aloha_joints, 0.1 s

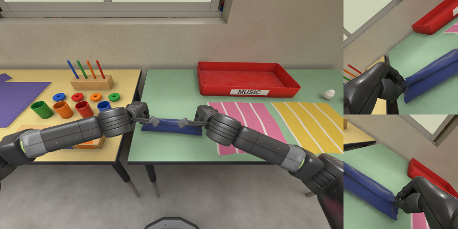R joints 58 37 -62 123 17 -88 73, 509 -108 56, 24 8 -97, 97 -6 24, 0, tips 16 41 125, 22 52 126, 4 49 126, -13 47 122, -28 49 109. L joints 73 44 -77 120 26 -73 74, 526 112 57, 23 -9 -97, -97 9 -24, 0, tips 14 -44 123, 21 -55 126, 4 -53 124, -12 -50 121, -28 -52 109. Torso joints 206. Base. Head 0 40. Camera 141 0 512, 68 0 -74, 0 -100 0
[1.274, 0.773, -1.348, 2.095, 0.450, -1.267, 1.292, 0.00, 0.014, -0.044, 0.123, 0.021, -0.055, 0.126, 0.004, -0.053, 0.124, -0.012, -0.050, 0.121, -0.028, -0.052, 0.109, 1.014, 0.653, -1.080, 2.152, 0.295, -1.528, 1.266, 0.00, 0.016, 0.041, 0.125, 0.022, 0.052, 0.126, 0.004, 0.049, 0.126, -0.013, 0.047, 0.122, -0.028, 0.049, 0.109, 0.206, 0.000, 0.000, 0.000, 0.001, 0.698]

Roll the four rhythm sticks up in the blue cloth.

[1.268, 0.775, -1.349, 2.102, 0.443, -1.269, 1.297, 0.00, 0.016, -0.052, 0.120, 0.021, -0.049, 0.122, 0.004, -0.052, 0.124, -0.012, -0.050, 0.121, -0.028, -0.052, 0.109, 1.008, 0.655, -1.083, 2.158, 0.289, -1.530, 1.270, 0.00, 0.017, 0.057, 0.119, 0.021, 0.042, 0.122, 0.005, 0.045, 0.123, -0.013, 0.047, 0.122, -0.028, 0.049, 0.109, 0.206, 0.000, 0.000, 0.000, 0.002, 0.698]
